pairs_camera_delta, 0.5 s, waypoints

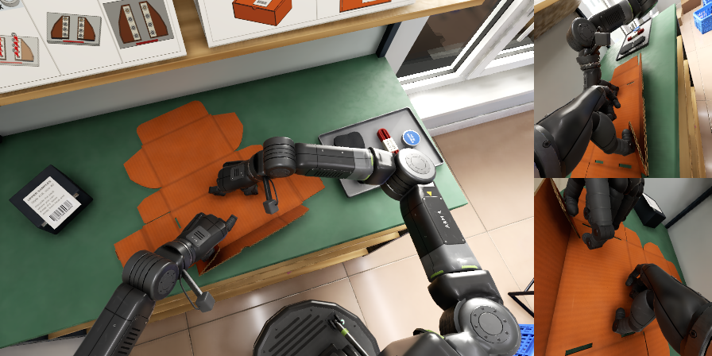R -84 44 851, -3 37 93, -100 1 -4, 29, tips 14 16 107, 16 78 107, 6 43 74, -10 40 66, -22 39 60. L -109 145 754, 8 26 96, -61 77 -16, 29, tips 16 -17 107, 16 -78 108, 6 -44 74, -10 -40 66, -21 -39 59. Base. Camera 1652, 3 -39 -92

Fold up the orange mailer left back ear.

R: position x=+0 y=+7 z=+18 rotation rx=-0.6 ry=-0.1 rz=-0.4 grip=+2 thumb thumb_x=+0 thumb_y=-2 thumb_z=+3 index index_x=+0 index_y=+1 index_z=+0 middle middle_x=+0 middle_y=+0 middle_z=+0 ring ring_x=+0 ring_y=+0 ring_z=-1 little little_x=+0 little_y=+0 little_z=+0 | L: position x=-91 y=-51 z=+9 rotation rx=-0.9 ry=+0.4 rz=+1.8 grip=+1 thumb thumb_x=+0 thumb_y=+1 thumb_z=-1 index index_x=+0 index_y=+0 index_z=+0 middle middle_x=+0 middle_y=+0 middle_z=-1 ring ring_x=+0 ring_y=+0 ring_z=-1 little little_x=+1 little_y=+0 little_z=+0
